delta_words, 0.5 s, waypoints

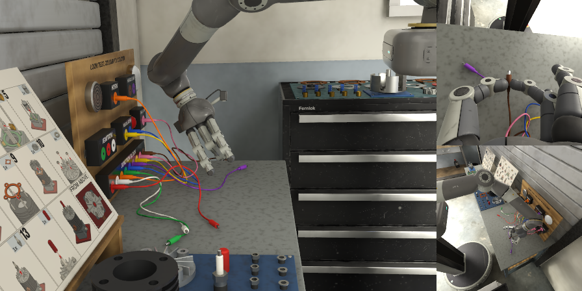R 6 350 1263, 53 82 -23, -17 -16 -97, 2, tips 0 -14 159, 30 94 176, 0 11 162, -30 94 177. Base. Camera 411, -1 24 97, 100 3 0

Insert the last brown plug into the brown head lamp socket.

R left 28 up 42 near 2 tipnear 9 cw 28 tipleft 2 close 2t500521485i500500500m500467474r500500500 B500500500
